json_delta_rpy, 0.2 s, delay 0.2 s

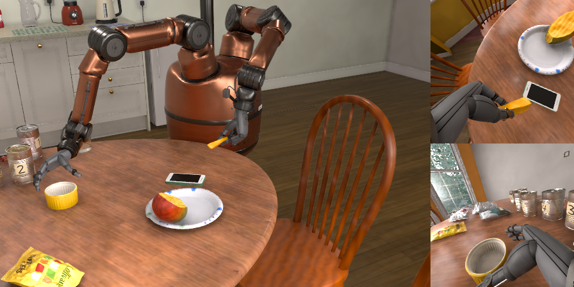R -20 -757 58, 78 -40 -48, -47 -88 -2, 81, tips 13 -20 98, 18 99 99, 3 99 100, -10 99 97. L 298 -366 120, -71 -28 -65, -69 10 71, 1, tips 12 -29 106, 13 -48 107, 5 -36 61, -8 -34 54. Camera 1051 -1456 665, -54 75 -39, 82 58 -2

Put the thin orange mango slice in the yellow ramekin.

{"right": {"position": {"x": 9.4, "y": -5.0, "z": -6.3}, "rotation": {"roll": 0.0, "pitch": 0.2, "yaw": 0.0}, "thumb": {"thumb_x": 0.1, "thumb_y": 3.8, "thumb_z": 1.3}, "middle": {"middle_x": 0.1, "middle_y": -0.9, "middle_z": 0.6}}, "left": {"grip": 0.00}}
